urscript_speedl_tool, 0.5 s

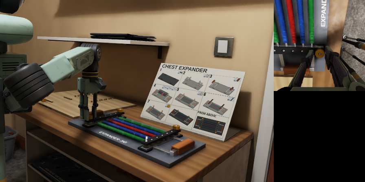R -177 287 968, 0 100 -1, -65 -1 -76, 35. Base. Camera 354, 1 19 98, 100 -5 0

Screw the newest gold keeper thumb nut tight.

speedl(in_tool([-0.001, 0.001, 0.000, 0.01, 0.01, -2.09]), a=5)
rq_move(180)
set_base([0.000, 0.000, 0.000])
